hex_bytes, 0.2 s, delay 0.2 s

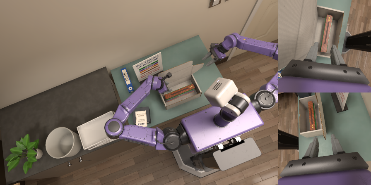R 249 1272 639, -63 75 -23, -34 0 94, 40. L -10 1263 468, 42 89 17, 35 2 -94, 40. Base. Camera 1488, -15 93 33, 99 16 0

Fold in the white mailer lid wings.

80080080080080080093467E7036B87F18D77FE921800800800
